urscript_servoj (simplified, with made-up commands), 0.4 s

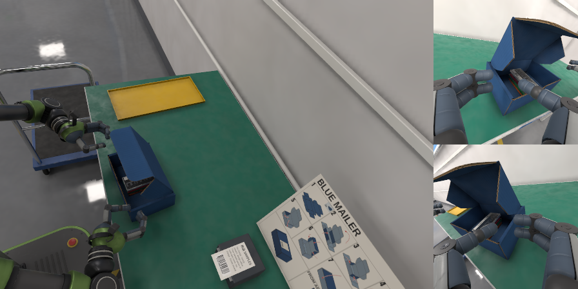R joints 29 -14 69 82 -97 -22, 413 -144 130, 83 52 -18, 50 -85 -16, 24, tips 0 -21 130, 12 20 130, -12 20 130. L joints 28 -12 68 82 -98 -21, 418 143 131, 82 -55 -18, -53 -84 16, 37, tips 0 28 129, 12 -27 131, -12 -27 130. Torso joints 796. Base. Camera 332 -519 913, 43 48 -76, 85 -50 16
right: servoj([0.5034, -0.2368, 1.1985, 1.4393, -1.6998, -0.3840])
right: rq_move(206)
right: set_thumb([0.000, -0.021, 0.130])
right: set_index([0.012, 0.020, 0.130])
right: set_middle([-0.012, 0.020, 0.130])
left: servoj([0.4932, -0.2136, 1.1845, 1.4289, -1.7166, -0.3740])
left: rq_move(179)
left: set_thumb([0.000, 0.028, 0.129])
left: set_index([0.012, -0.027, 0.131])
left: set_middle([-0.012, -0.027, 0.130])
set_torso([0.796])
set_base([0.000, 0.000, 0.0000])

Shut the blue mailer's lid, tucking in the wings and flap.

right: servoj([0.5770, -0.2181, 1.2653, 1.3375, -1.8149, -0.2590])
left: servoj([0.4331, -0.3216, 1.8220, 1.1234, -1.8209, 0.2679])
left: rq_move(177)
left: set_middle([-0.012, -0.028, 0.130])
